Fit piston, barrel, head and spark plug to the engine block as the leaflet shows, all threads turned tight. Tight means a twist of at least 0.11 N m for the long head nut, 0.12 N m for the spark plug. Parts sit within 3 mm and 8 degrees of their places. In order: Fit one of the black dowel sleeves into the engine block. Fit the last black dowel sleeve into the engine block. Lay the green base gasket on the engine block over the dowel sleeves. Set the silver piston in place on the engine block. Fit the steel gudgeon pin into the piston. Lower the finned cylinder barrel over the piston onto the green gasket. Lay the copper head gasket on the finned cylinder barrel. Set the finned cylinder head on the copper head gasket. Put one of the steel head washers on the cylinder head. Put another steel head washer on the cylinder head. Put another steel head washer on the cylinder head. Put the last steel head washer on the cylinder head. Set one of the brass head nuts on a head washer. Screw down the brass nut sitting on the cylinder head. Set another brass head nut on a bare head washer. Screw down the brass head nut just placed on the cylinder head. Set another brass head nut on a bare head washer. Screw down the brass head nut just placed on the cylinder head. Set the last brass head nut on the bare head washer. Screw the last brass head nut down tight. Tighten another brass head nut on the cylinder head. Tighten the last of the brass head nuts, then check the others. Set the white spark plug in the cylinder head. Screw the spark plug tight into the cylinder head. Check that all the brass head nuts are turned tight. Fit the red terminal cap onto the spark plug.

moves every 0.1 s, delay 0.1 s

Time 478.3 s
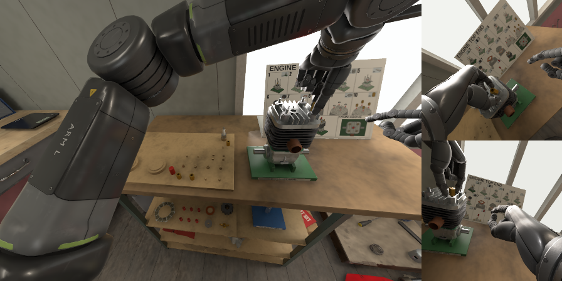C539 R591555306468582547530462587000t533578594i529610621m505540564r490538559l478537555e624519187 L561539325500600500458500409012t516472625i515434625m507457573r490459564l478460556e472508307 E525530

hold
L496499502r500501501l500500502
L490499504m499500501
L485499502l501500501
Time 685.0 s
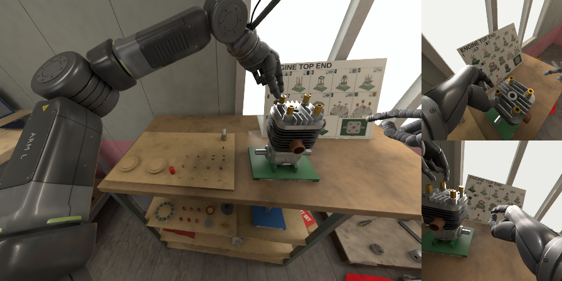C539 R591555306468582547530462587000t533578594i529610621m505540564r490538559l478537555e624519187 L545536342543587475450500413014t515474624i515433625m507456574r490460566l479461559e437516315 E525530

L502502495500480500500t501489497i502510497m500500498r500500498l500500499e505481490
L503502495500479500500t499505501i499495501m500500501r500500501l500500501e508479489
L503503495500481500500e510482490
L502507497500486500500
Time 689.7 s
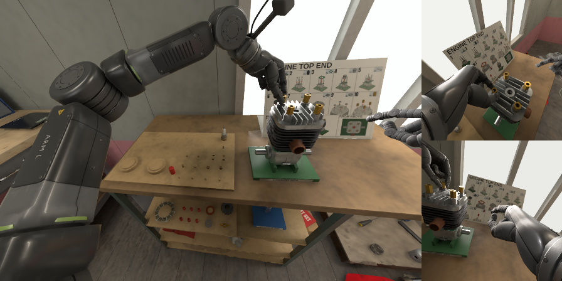C539 R591555305468582547530462587000t533578594i529610621m505540564r490538559l478537555e624519187 L547540341538587468435501424002t519465624i516442625m507455563r490457556l478458551e439521318 E525530

Lt497486495i502513495
Lt501500500i500501500
Lt500501500i500499500
Lt500501500i500499500
Lt500501499i500499499
Lt500502499i500498499
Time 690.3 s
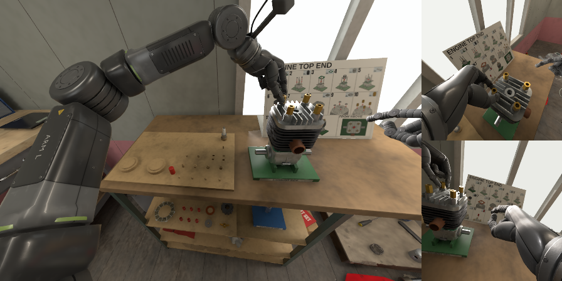C539 R591555305468582547530462587000t533578594i529610621m505540564r490538559l478537555e624519187 L547540341538587468434501424005t519468625i516440626m507455563r490457556l478458551e439520318 E525530

Lt498507500i499493500m500501504r500502504l501501503
Lt497506500i499492500l500501503
Li500496500m500501508r500502507l501502506
Lt498501500m500500505r500500504l500501503
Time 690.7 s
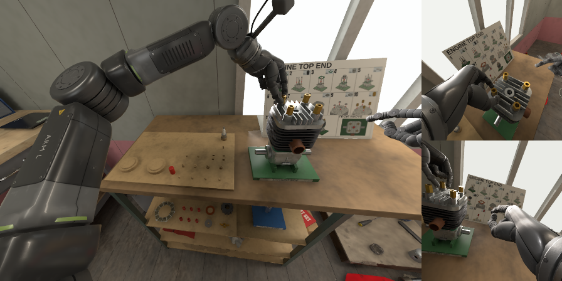C539 R591555306468582547530462587000t533578594i529610621m505540564r490538559l478537555e624519187 L547540341538587468434500425013t518473624i515433625m507456566r490458559l478459553e439521318 E525530

L499499499m499499504r500500504
Lm499500502l500500502
Lm500500502r500500502
Lm500500502r500500502
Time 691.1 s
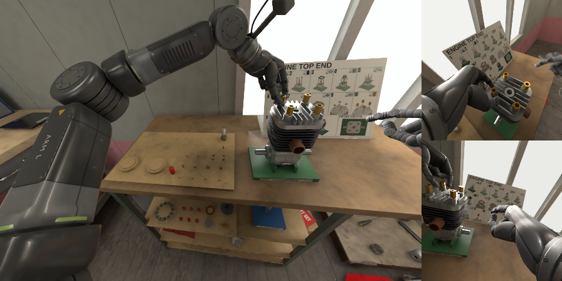C539 R591555306468582547530462587000t533578594i529610621m505540564r490538559l478537555e624519187 L547540341538587468434500425015t516474624i515432625m506456572r490459564l478461557e439521318 E525530

L499493499m500500502l501500502
L499484499r500501501
L501479496500496500500
L505483491500491500500m500500501
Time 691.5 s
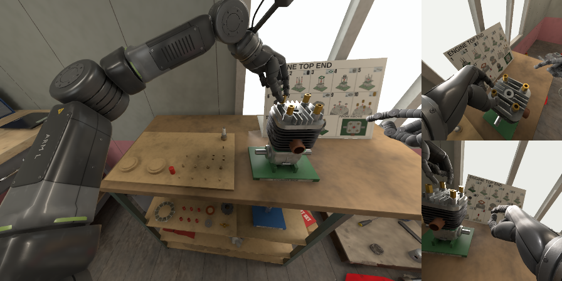C539 R591555306468582547530462587000t533578594i529610621m505540564r490538559l478537555e624519187 L548537341538587468435500424015t516474624i515432625m506456573r490460566l479461559e440520318 E525530

L509490485500485500500e503478489
L512494481500481500500e506475487
L512495480500479500500t499500500e508472484
L513495480500479500500
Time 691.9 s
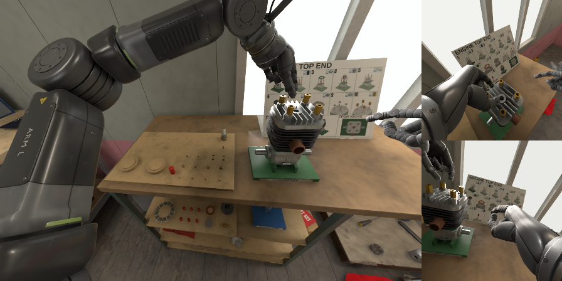C539 R591555306468582547530462587000t533578594i529610621m505540564r490538559l478537555e624519187 L552533336544587476452500412015t516474624i515432625m506456574r490460566l479461559e442512314 E525530

L513495480500479499500
L514496479500478500500
L513496481500479500500
L512495482500481500500
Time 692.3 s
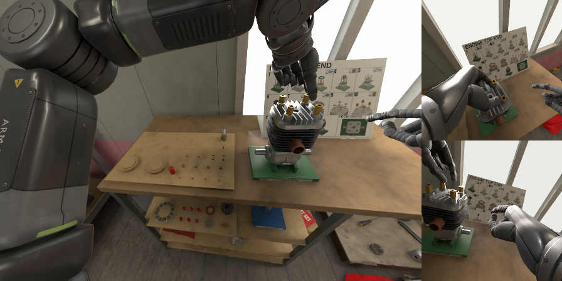C539 R591555306468582547530462587000t533578594i529610621m505540564r490538559l478537555e624519187 L559531328549587492483500401015t515474624i515432625m506456574r490460566l479461559e451499305 E525530

L508500486500485500500
L504508491500491500500e514491490
L501511496500496500500
L499506499
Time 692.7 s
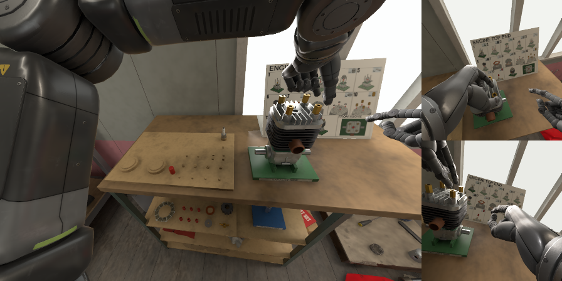C539 R591555306468582547530462587000t533578594i529610621m505540564r490538559l478537555e624519188 L561533324550587499498500400015t515474624i515432625m506456574r490460566l479461559e457495301 E525530

L499501499
hold
hold
hold
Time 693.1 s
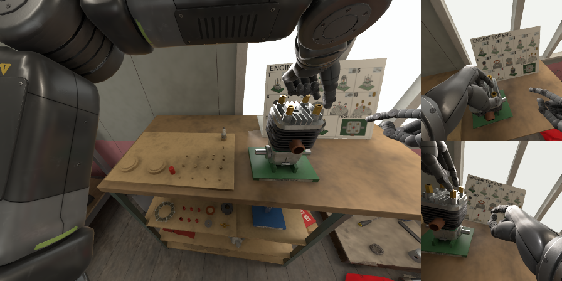C539 R591555306468582547530462587000t533578594i529610621m505540564r490538559l478537555e624519187 L562535324550587499498500400015t515474624i515432625m506456574r490460566l479461559e457495301 E525530

L498504499500497500500
L498510499500495499500
L499514499
L499513499500499500500
hold
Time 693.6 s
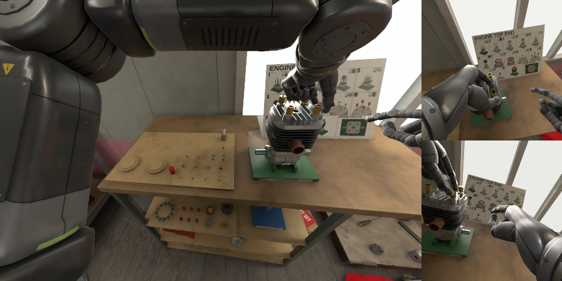C539 R591555306468582547530462587000t533578594i529610621m505540564r490538559l478537555e624519187 L562538324550586502503500400015t515474624i515432625m506456574r490460566l479461559e458495301 E525530

L498502499
hold
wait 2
L498499501t500496500i499503500
L498499502
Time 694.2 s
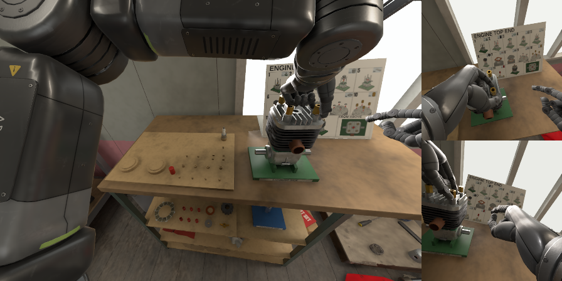C539 R591555306468582547530462587000t533578594i529610621m505540564r490538559l478537555e624519187 L562540324550587502503500400015t515474624i515432625m506456574r490460566l479461559e459496301 E525530

Lt500496500i500503500
Lt500496500i500504500
Lt500496500
Lt500496500i500504500
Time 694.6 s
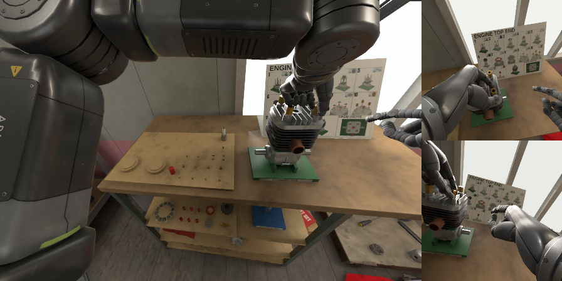C539 R591555306468582547530462587000t533578594i529610621m505540564r490538559l478537555e624519187 L562540324550587502503500400008t515469624i515436625m506456574r490460566l479461559e458496302 E525530

Lt500501500i500504500
Li500504500
Li500504500
Li500504500
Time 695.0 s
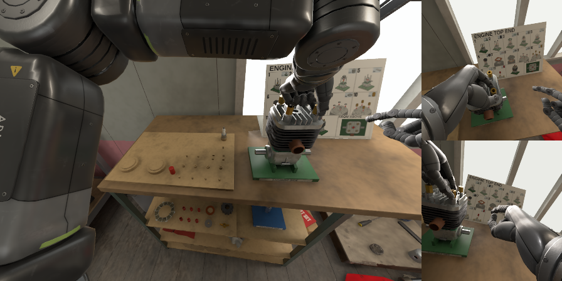C539 R591555306468582547530462587000t533578594i529610621m505540564r490538559l478537555e624519187 L562540324550587502503500400005t515469624i516440625m506456574r490460566l479461559e458496302 E525530

Lt501494499i501505499
Lt502482495i503515494m500500497r500500498l500500498
Lt503472489i505525487r500500497
Lt503471487i505528485m500500497r500500497l501500497
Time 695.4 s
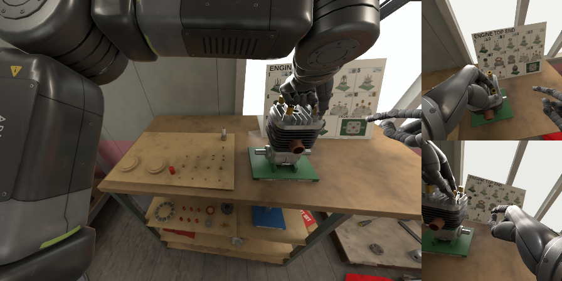C539 R591555306468582547530462587000t533578594i529610621m505540564r490538559l478537555e624519187 L562540324550587502503500400002t515466624i517443625m506456572r490460564l479461558e458496302 E525530

Lt503470487i505528485m500500497r500500497
L498498500500502500500m500500497r500500497l501499498
L498498500500506500500m500500497r500500497l500500498
L498498501500512499500t504471487m500500497r500500497l500500498
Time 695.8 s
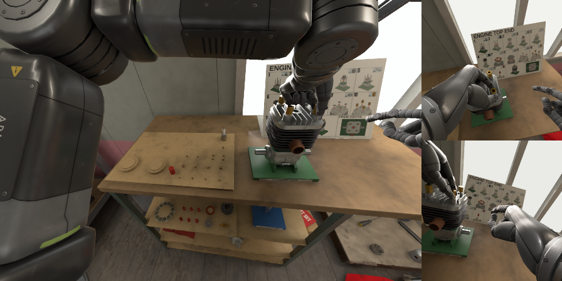C539 R591555306468582547530462587000t533578594i529610621m505540564r490538559l478537555e624519187 L561540324550587501501500400001t515466624i517444625m506456569r490460561l479460555e458496302 E525530

L498498501500517499500
L498498502500519500500m500500497r500499497l500499498
L500500501500520500500t504469486i505528485m499500497l500499498e488514512
L500501500500517500500t502468486i504526486m500500497l500499498
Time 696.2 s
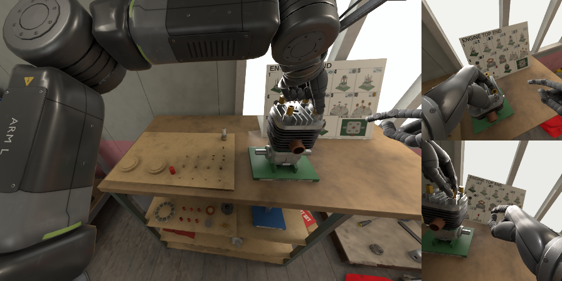C539 R591555306468582547530462587000t533578594i529610621m505540564r490538559l478537555e624519187 L561539325549587490478500402001t517467624i517448624m507454568r491460558l478460553e453501306 E525530

L501503498500513500500i504523488m500500497r499499499
L501504498500509500500r499499499l501499499
Li504525487m500500498r500499499
Lr500498499l501499499
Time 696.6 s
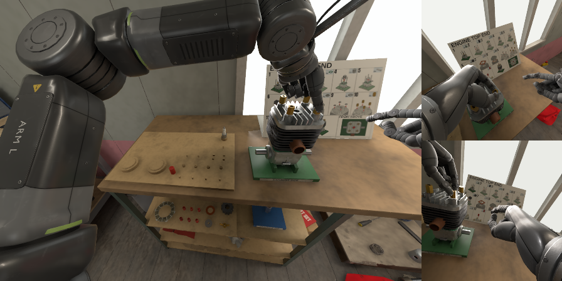C539 R592555306468582547530462587000t533578594i529610621m505540564r490538559l478537555e624519187 L561539325547586482462501407000t518464624i517447624m507454565r490458556l477459551e450505310 E525530

Lt501470487i505526486
Lm500501498
Li505527485
Lt502470486i506528485
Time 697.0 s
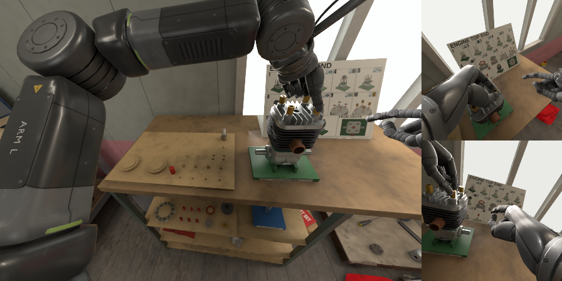C539 R592555306468582547530462587000t533578594i529610621m505540564r490538559l478537555e624519188 L561539325547586482462501407000t517463624i517447625m507454564r490457556l477458551e450505310 E525530

L501505499
hold
hold
hold
Lt502469486
